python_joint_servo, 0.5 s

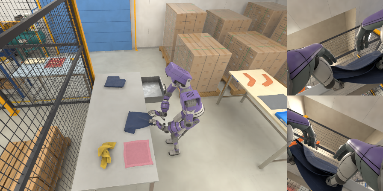R joints 38 20 -90 64 -107 -88 142, 406 -24 803, 95 26 -18, 17 4 98, 59, tips 15 9 125, 21 83 126, 4 85 125, -12 83 122. L joints 7 2 -13 67 -2 64 1, 412 82 806, 95 -25 -17, -16 4 -99, 60, tips 15 -10 125, 21 -85 126, 4 -85 125, -12 -86 122. Torso joints 473. Base. Camera 592 1176 2262, -7 -73 -68, -100 8 1
right.servo_j([0.660, 0.351, -1.566, 1.116, -1.871, -1.534, 2.484])
right.gripper.move(0.059)
right.move_thumb(0.015, 0.009, 0.125)
right.move_index(0.021, 0.083, 0.126)
right.move_middle(0.004, 0.085, 0.125)
right.move_ring(-0.012, 0.083, 0.122)
left.servo_j([0.130, 0.043, -0.225, 1.162, -0.033, 1.120, 0.016])
left.gripper.move(0.060)
left.move_thumb(0.015, -0.010, 0.125)
left.move_index(0.021, -0.085, 0.126)
left.move_middle(0.004, -0.085, 0.125)
left.move_ring(-0.012, -0.086, 0.122)
torso.move(0.473)
base.move(0.000, 0.000, 0.000)

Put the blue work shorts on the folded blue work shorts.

right.servo_j([0.651, 0.401, -1.566, 1.233, -1.875, -1.521, 2.419])
right.gripper.move(0.034)
right.move_thumb(0.015, 0.021, 0.125)
right.move_index(0.021, 0.070, 0.126)
right.move_middle(0.004, 0.072, 0.125)
right.move_ring(-0.012, 0.071, 0.122)
left.servo_j([0.087, 0.053, -0.224, 1.256, -0.033, 1.071, 0.017])
left.gripper.move(0.034)
left.move_thumb(0.015, -0.020, 0.125)
left.move_index(0.021, -0.069, 0.126)
left.move_middle(0.004, -0.072, 0.125)
left.move_ring(-0.012, -0.073, 0.122)
